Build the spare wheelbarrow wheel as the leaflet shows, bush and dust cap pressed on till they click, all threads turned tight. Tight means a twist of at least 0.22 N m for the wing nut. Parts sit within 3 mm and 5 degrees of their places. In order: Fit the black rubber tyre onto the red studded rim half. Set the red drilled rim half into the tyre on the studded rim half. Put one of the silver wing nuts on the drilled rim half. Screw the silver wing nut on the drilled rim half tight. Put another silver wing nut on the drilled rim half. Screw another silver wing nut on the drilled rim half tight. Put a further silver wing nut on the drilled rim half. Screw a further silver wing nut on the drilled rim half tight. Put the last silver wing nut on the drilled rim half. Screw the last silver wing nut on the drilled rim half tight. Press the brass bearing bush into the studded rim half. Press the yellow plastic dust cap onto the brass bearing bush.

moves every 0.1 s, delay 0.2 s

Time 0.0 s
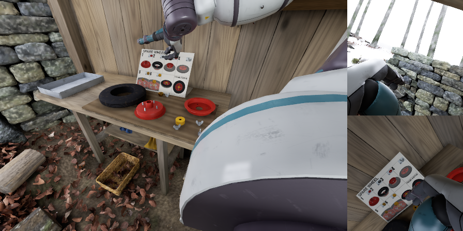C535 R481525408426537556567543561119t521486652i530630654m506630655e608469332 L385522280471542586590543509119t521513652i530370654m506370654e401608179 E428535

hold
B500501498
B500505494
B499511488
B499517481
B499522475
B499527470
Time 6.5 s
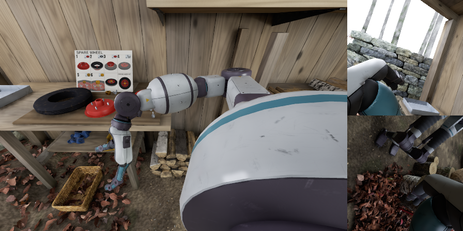C535 R438612325427567489551543426119t521486652i530630654m506630655e565557387 L385522280471542586590543509119t521513652i530370654m506370654e401608179 E428535

R511508485483509495500
R510507488484509495500
R510506490484509494500
R510504493485509494500
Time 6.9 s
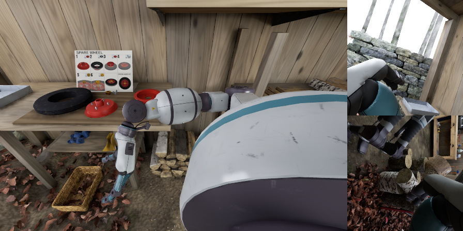C535 R442616317430569481542517411119t521486652i530630654m506630655e572574381 L385522280471542586590543509119t521513652i530370654m506370654e401608179 E428535

R511504494487508495500
R510504495488507496500e518524481
R509503497489507496500e516522482
R508503498490506496500
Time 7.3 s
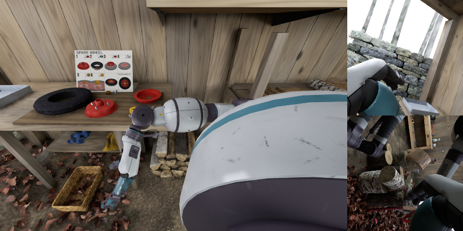C535 R447618313433570475530494405119t521486652i530630654m506630655e580585374 L385522280471542586590543509119t521513652i530370654m506370654e401608179 E428535

R508502499491505496500
R507502499492505497500
R506501499494504497500
R505501499496503498500
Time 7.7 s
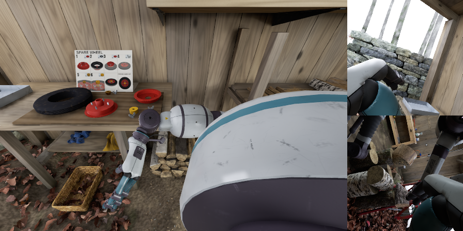C535 R450619312435570470520478405119t521486652i530630654m506630655e586592367 L385522280471542586590543509119t521513652i530370654m506370654e401608179 E428535

R503501500497502499500
R502501500498501499500
hold
hold
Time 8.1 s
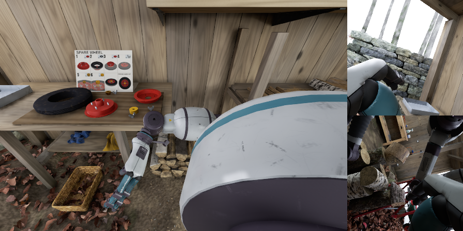C535 R453619312435569468515471406119t521486652i530630654m506630655e590595364 L385522280471542586590543509119t521513652i530370654m506370654e401608179 E428535

hold
R500498500 L500498500e503501503
R500495500e501493500 L500494500e508503512
R500490500e501486502 L501489500e511502518
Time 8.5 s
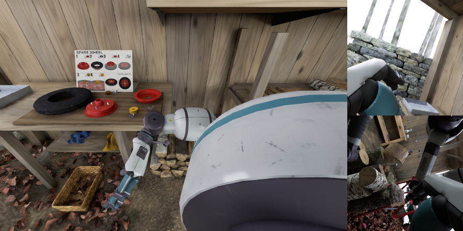C535 R453619312436570468515470406119t521486652i530630654m506630655e590595364 L385522280471542586590543509119t521513652i530370654m506370654e401608179 E428535

R500485500e501480504 L501484500e512497519
R500479500e501475504 L501479500e512491518
R500474500500500501500e501472504 L500475500e512486518
R499471500e500471505 L500471499500500501500e510482519
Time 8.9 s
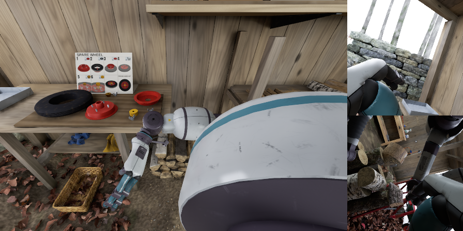C535 R452619312436570468515470406119t521486652i530630654m506630655e589595365 L384521280471542586590543509119t521513652i530370654m506370654e403613185 E428535

R499472500e500473504 L501472500e508481517
R500476500e500476503 L501475500e508482512
R500478500e501476502 L500478500e508482509
R500478500e500476502 L500478500e508482508
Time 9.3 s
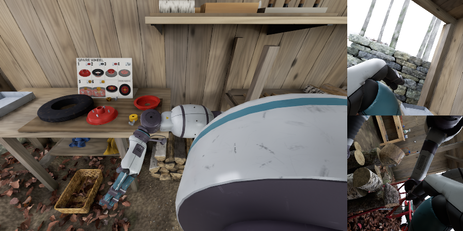C535 R449617313435569468515471406119t521486652i530630654m506630655e587593368 L383519281471542586590543509119t521513652i530370654m506370654e405615194 E428535

R500476500e500476502 L500476500e508481508
R499476501e500475502 L500475500e508479507
R499476500e500474502 L501475500e509479506
R500476500e501474502 L501475500e509479505
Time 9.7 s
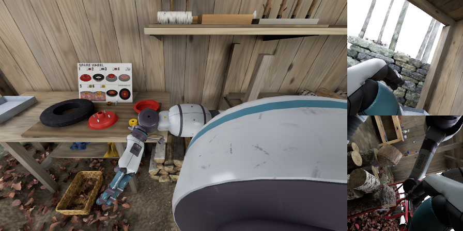C535 R446617314435569468515471406119t521486652i530630654m506630655e584591370 L380519282471542586590543509119t521513652i530370654m506370654e406616199 E428535

R500477500e501474501 L501477499e510480502
R500476500500500501500e501473502 L501475499500499501500e510479503
R500477500e501474502 L500477500e511480502
R500478500e500474502 L500478500e512480502
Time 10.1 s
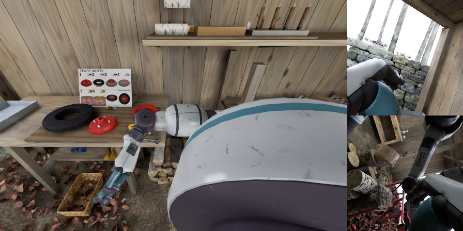C535 R442618315435569468515470406119t521486652i530630654m506630655e580591372 L376520283470542586589544509119t521513652i530370654m506370654e407618202 E428535

R500477500e500473502 L501477500e513479502
R500475500e500471503 L501475500e514477502
R500477500e500471503 L501477500e515479500
R500479500e500472503 L500479500500500500500e517480499
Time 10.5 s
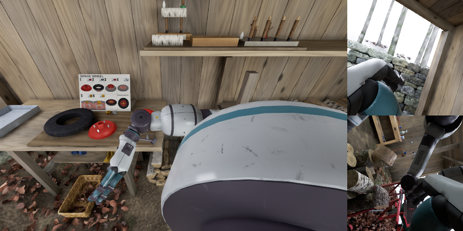C535 R438620316434568468515471406119t521486652i530630654m506630655e576593374 L372521284470542586589544510119t521513652i530370654m506370654e406622204 E428535

R500479500e500471503 L500480500e519481499
R501481500e500470503 L499481500e521481499
R501485500e500473503 L499487500500500499500e524484498
R501491500500500499500e500478503 L497494501e523489498
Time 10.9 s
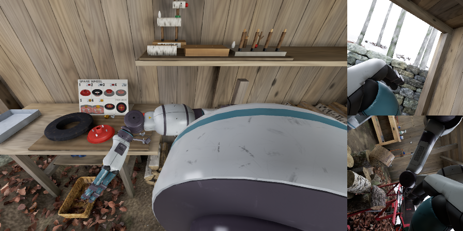C535 R430622319434568468515471406119t521486652i530630654m506630655e568594378 L364524287470541586589545509119t521513652i530370654m506370654e405625207 E428535

R501497500500500498500e499482504 L497500501500500499500e518496503
R501502500e499488504 L496505501e511502506
R500501500500500499500 L498503501500499499500e503502506
Le498498504
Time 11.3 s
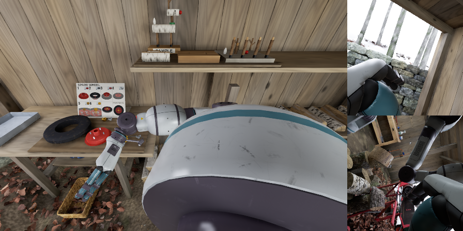C535 R422628322435569468514470406119t521486652i530630654m506630655e559592381 L355530290471542586590543509119t521513652i530370654m506370654e406627209 E428535

hold
hold
hold
Re502517492
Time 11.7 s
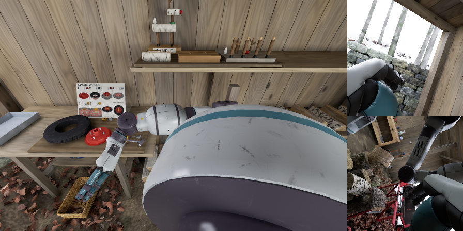C535 R423627321436570468514470406119t521486652i530630654m506630655e560590382 L355530290471542586590542510119t521513652i530370654m506370654e407628210 E428535

Re502531485
Re501537482 L500499500
Re499535482
R500500499e498536480
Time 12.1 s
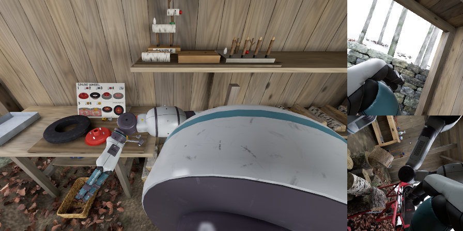C535 R423627322436570468514470406119t521486652i530630654m506630655e560596379 L355530290471542586590542510119t521513652i530370654m506370654e407628210 E428535

Re496535479
Re495535478
Re493535477
Re491534476
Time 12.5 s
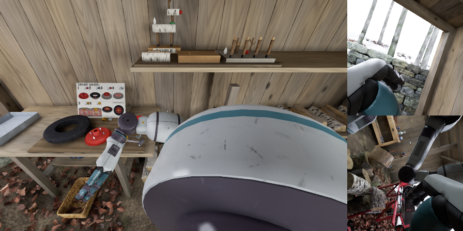C535 R423627321436569468515470406119t521486652i530630654m506630655e560611371 L355530290471542586590543510119t521513652i530370654m506370654e407628210 E428535

Re489533475
R499499499e487532474
Re486532473
Re484531473
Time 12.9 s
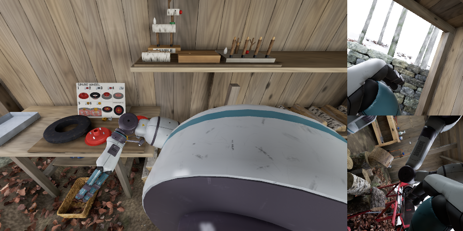C535 R423627322435569468515470406119t521486652i530630654m506630655e556625360 L355530290471542586590543510119t521513652i530370654m506370654e407628210 E428535

Re483529472
Re481527472
R499499500500500500500e480526471
Re479525470
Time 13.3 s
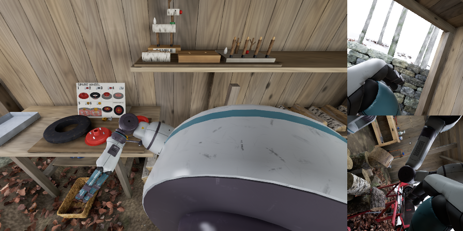C535 R423627322435569468514470406119t521486652i530630654m506630655e550639349 L355530290471542586590543510119t521513652i530370654m506370654e407628210 E428535

Re482518478
R500499499
hold
hold
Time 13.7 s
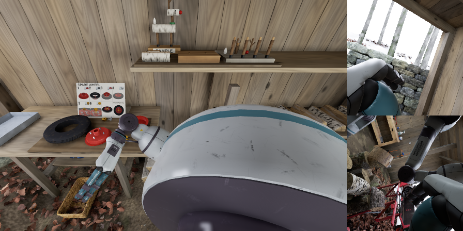C535 R423627322435569468514470406119t521486652i530630654m506630655e542649337 L355530290471542586590542510119t521513652i530370654m506370654e407628210 E428535

hold
hold
B501499499
B505496494
B513492486
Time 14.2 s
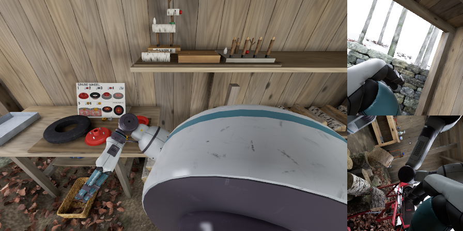C535 R423627321435569468514470406119t521486652i530630654m506630655e541649337 L355530290471542586590543510119t521513652i530370654m506370654e407628210 E428535

B521486476
B529480467
B537474459
B543470452
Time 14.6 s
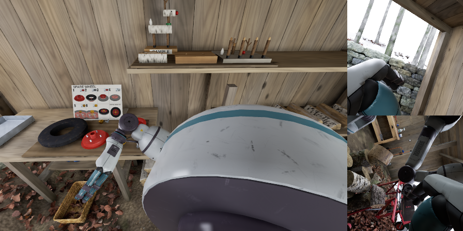C535 R423627322435569469514471405119t521486652i530630654m506630655e541649338 L355529290471542586590543510119t521514652i530370654m506370654e406628211 E428535

B548466446
B551463441
B554460437
B556458435
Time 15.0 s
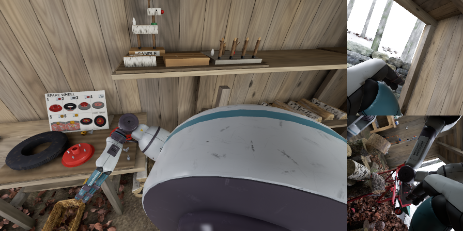C535 R423627322435569469514471406119t521486652i530630654m506630655e542649337 L355530290471542586590543510119t521513652i530370654m506370654e407628211 E428535

B557458434
B556458435
B554460437
B552462440
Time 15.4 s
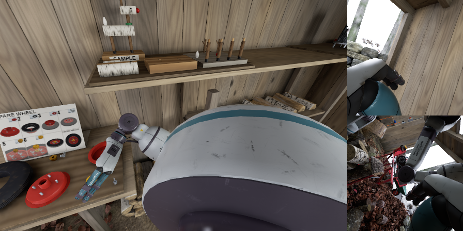C535 R423627321435569468514470406119t521486652i530630654m506630655e542649337 L355530290471542586590542510119t521513652i530370654m506370654e407628210 E428535

B548466445
B543469451
B537474458
R501499499500500500500 B530479465
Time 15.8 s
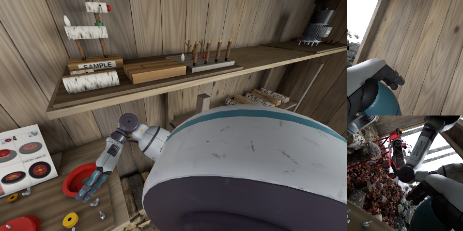C535 R423627321435569468514470406119t521486652i530630654m506630655e542649338 L355530290471542586590542510119t521513652i530370654m506370654e406628213 E428535

B523484474
B515490483
B507496493
hold
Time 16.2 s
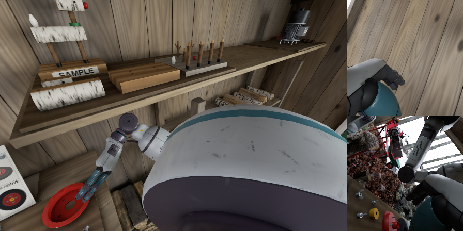C535 R423627321436569468514470406119t521486652i530630654m506630655e542648336 L355530290471542586590542510119t521513652i530370654m506370654e408628209 E428535

hold
R501499498
hold
hold
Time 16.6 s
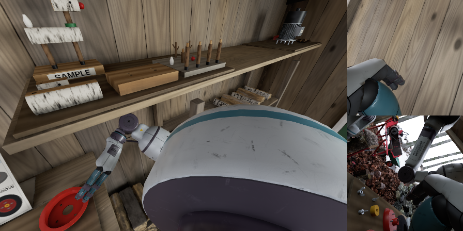C535 R423627322435569468514470406119t521486652i530630654m506630655e541649337 L355530290471542586590543510119t521514652i530370654m506370654e407628210 E428535

hold
hold
hold
hold
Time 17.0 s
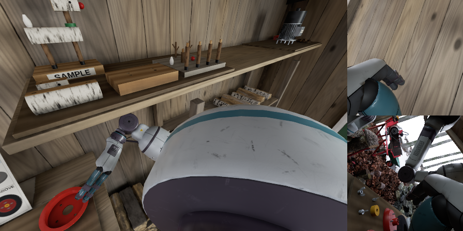C535 R423627321435569468514470406119t521486652i530630654m506630655e542649337 L355530290471542586590543510119t521513652i530370654m506370654e407628210 E428535

hold
E505501
E523506
E552514
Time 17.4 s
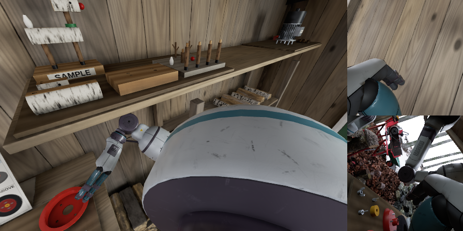C535 R423627322435569468514470406119t521486652i530630654m506630655e541649337 L355530290471542586590543510119t521514652i530370654m506370654e407628210 E428535

E586524
E616532
E640539
E654543
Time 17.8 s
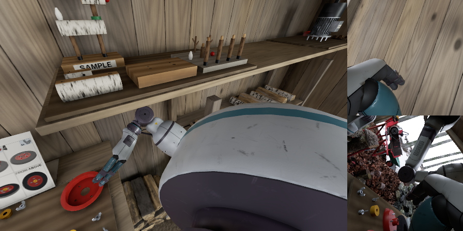C538 R439626333431569479499470405119t521486652i530630654m506630655e559648329 L367529313485542590590543495119t521514652i530370654m506370654e405627226 E437538

E659544
E652542
E635537
E608530
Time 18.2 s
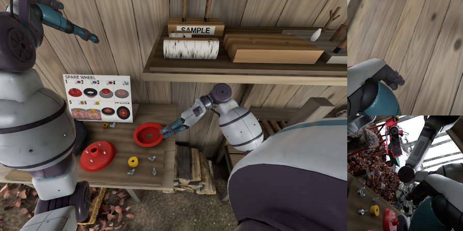C548 R510623350432569522444470423119t521486652i530630654m506630655e605644278 L439525375539542582571543444119t521514652i530370654m506370654e421623281 E472547

E575520
hold
hold
hold
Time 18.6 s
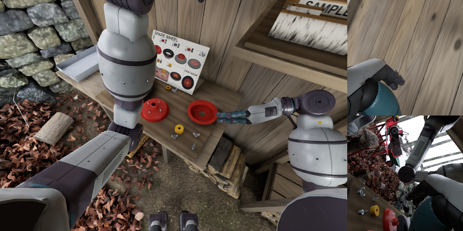C556 R566620332451569553414470459119t521486652i530630654m506630655e615641222 L517523387574542553535543417119t521514652i530370654m506370654e455621315 E501555

hold
hold
hold
hold
L495505502499499500500t500497501i500503501m500503500e485500502
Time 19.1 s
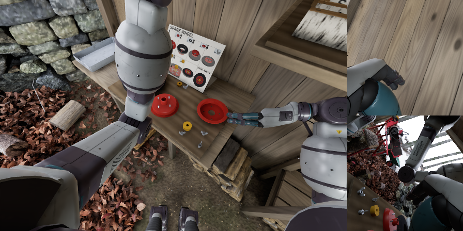C556 R573620327455569556411470465119t521486652i530630654m506630655e614641215 L527522386577542548530543415119t521514652i530370654m506370654e461620318 E505556

L489512506498497500500t500496501i500505501m500505500e467501503
L479522511496495499500t500496501m500505500e445501503
L472530515495493499500t500496501i500505500m500505500e430499501
L466536517494492499500t500495500i500504500m500505500e435501495
L465538517493491499500t500494501m500502500e457509487
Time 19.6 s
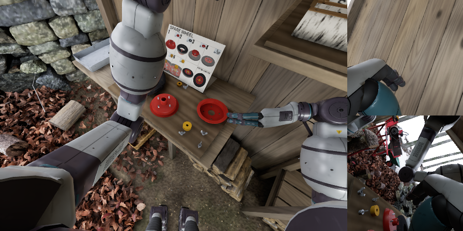C556 R573620327454569556411470465119t521486652i530630654m506630655e614641215 L523527388575543550533540415114t522510653i530376655m506374654e448621319 E505556

L466540518492491499500t500480502i500511502m500506500e476515481
L467539518493490500500t500500499i500501500m500501500e484516480
L466538518493490500500t500494500i500505500m500504500e486514480
L466539519492490500500t500509499i500495499m500499500e487514481
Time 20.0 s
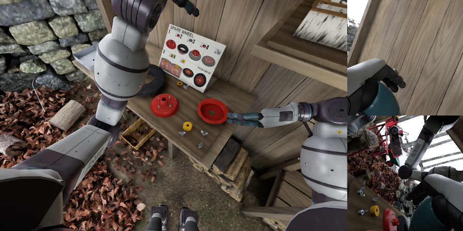C556 R573620327455569556411470465119t521486652i530630654m506630655e615641215 L509543396569547554545531416099t522500655i530382655m506379654e429624314 E505556

L465538519492490499500t500506499i500496499e489512482
L465540519493490500500m500498500e489512483
L466540519493489500500e490511484
L466539519493489500500e492509486
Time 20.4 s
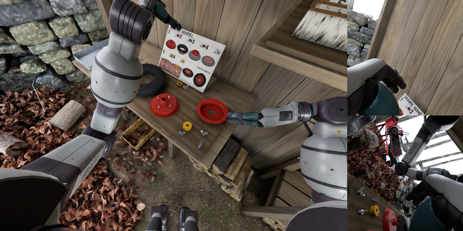C556 R573620327455569556411470465119t521486652i530630654m506630655e614641215 L494559404562553558556522420101t522502654i530381655m506381654e423630306 E505556

L466537518493490499500e493507487
L465539519492490499500e493507488
L465539519492489500500e495505490
L466538519493489500500e496504492
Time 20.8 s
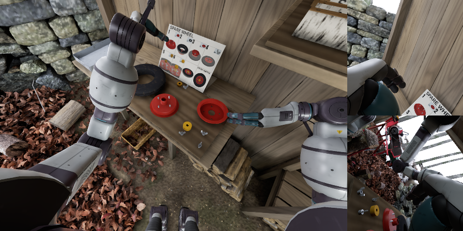C556 R573620327455569556411470465119t521486652i530630654m506630655e614641215 L479576412554558561567514427104t521504653i530380654m506380654e419634299 E505556

L466539519493490500500e496504492
L466540519492490500500e497503494
L466537519493489499500e498501497
L466539519493489499500
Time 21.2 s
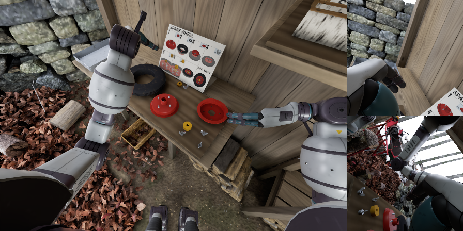C556 R573620327455569556411470465119t521486652i530630654m506630655e614641215 L464593420545565561577506437104t521504653i530380654m506380654e416636295 E505556

L466541519492490500500
L466537519493490500500
L466537519493490500500e499497503
L466539519493490500500e499496504
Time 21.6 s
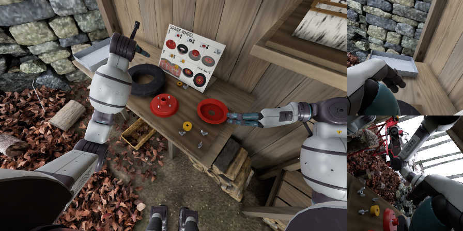C556 R573620327455569556411470465119t521486652i530630654m506630655e614641215 L450609428537571560586498448104t521504653i530380654m506380654e416637294 E505556

L465538519493490500500e500495506
L466539519493490499500e501495508
L469539518494491499500
L473538515495492500500
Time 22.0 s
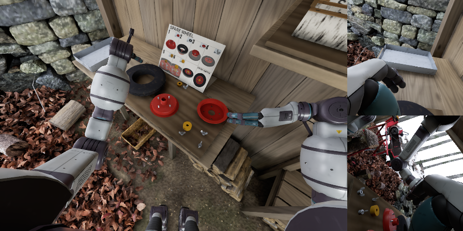C556 R573620327455569556411470465119t521486652i530630654m506630655e614641215 L435626436530577557592493461104t521504653i530380654m506380654e416636296 E505556

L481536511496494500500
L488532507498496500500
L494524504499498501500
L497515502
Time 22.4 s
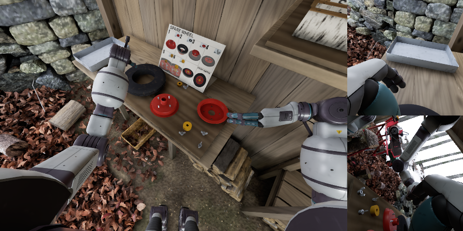C556 R573620327455569556411470465119t521486652i530630654m506630655e614641215 L424642442525581553595489472104t521504653i530380654m506380654e417634298 E505556

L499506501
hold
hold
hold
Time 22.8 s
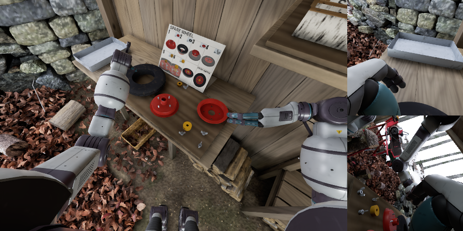C556 R573620327455569556411470465119t521486652i530630654m506630655e614641215 L422649443523582553596490474104t521504653i530380654m506380654e418635298 E505556

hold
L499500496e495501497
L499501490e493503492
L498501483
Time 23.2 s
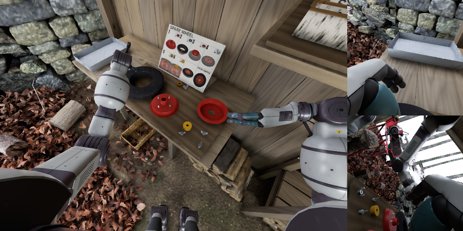C556 R573620327455569556411470465119t521486652i530630654m506630655e614641215 L422649443523582553596490474104t521504653i530380654m506380654e417635297 E505556

L498501480
L497501482
L498501487500499500500
hold
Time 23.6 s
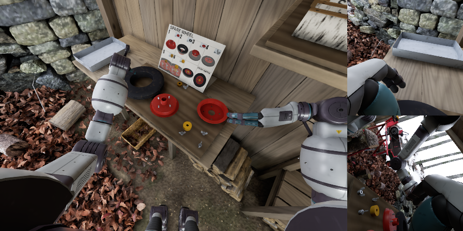C556 R573620327455569556411470465119t521486652i530630654m506630655e614641215 L421650436523581553596490474104t521504653i530380654m506380654e415637293 E505556

hold
L501500500
hold
L500501499t500497500i500502500m500502500
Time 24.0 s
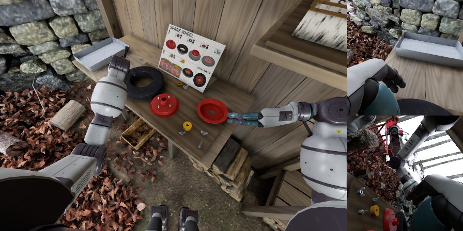C556 R573620327455569556411470465119t521486652i530630654m506630655e614641215 L420650434522581554596490475104t521504653i530380654m506380654e414639290 E505556

L500503500t500494500i500506500m500505500
L499507500t500494500m500505500
L499511500t500495500i500505500m500505500
L499515499t500495500m500502500
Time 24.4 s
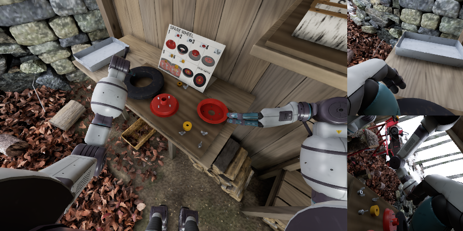C556 R573620327455569556411470465119t521486652i530630654m506630655e614641215 L420651434522581553596490475094t522499653i530385654m506384654e414639290 E505556

L500515499t500487501i500508501m500504500
L500514499t499500500i500501500m500502500
L500510500m500501500
L500507500e497501498
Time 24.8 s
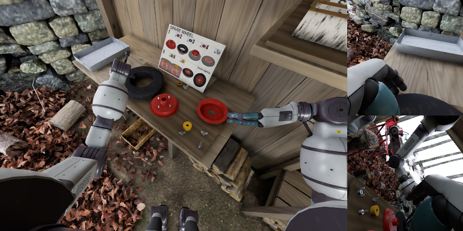C556 R573620327455569556411470465119t521486652i530630654m506630655e614641215 L420656433522581553596490475081t522490654i530391655m506388654e415640288 E505556

L500504500
Lt500501500
hold
L500499500
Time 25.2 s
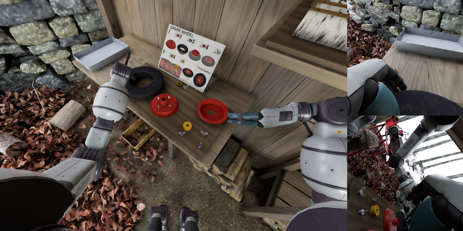C556 R573620327455569556411470465119t521486652i530630654m506630655e614641215 L420659433522581553596490475088t521496653i530388654m506388654e414641287 E505556

Lt501498500i500502500m500502500
Lt501495500i500506500m500505500
Lt500495500
Lt500495500i500506500m500505500
Lt500495500i500505500m500505500
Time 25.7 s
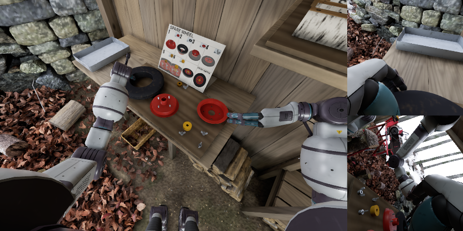C556 R573620327455569556411470465119t521486652i530630654m506630655e614641215 L420659433522581553596490475081t521493653i530392654m506391654e414641287 E505556

Lt500495500i500505500m500505500
Lt500495500i500499500m500499500
Lt500495500i500499500
Lt500501500i500501500m500501500
